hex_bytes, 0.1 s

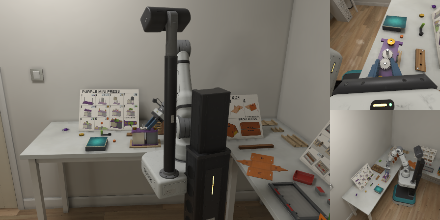R -99 594 1536, -68 69 -27, -38 -1 93, 30. Base. Camera 711, 0 30 95, 100 -1 0

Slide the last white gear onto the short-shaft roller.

80080080080080080099D800800800
